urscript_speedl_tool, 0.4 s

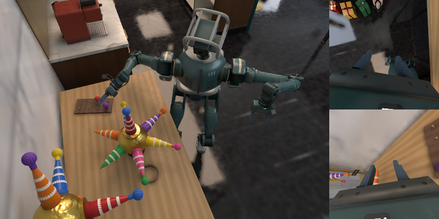R -409 1115 869, -69 44 -58, -21 64 74, 50. L 501 1065 689, -4 97 -24, -99 0 16, 66. Base. Camera 1334, -1 81 59, 100 1 0

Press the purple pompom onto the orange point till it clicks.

speedl(in_tool([-0.004, 0.112, -0.003, 0.16, -0.19, -0.59]), a=5) # right
rq_move(138) # right
speedl(in_tool([0.000, 0.000, 0.000, 0.00, 0.00, 0.00]), a=5) # left
rq_move(101) # left
set_base([0.000, 0.000, 0.000])
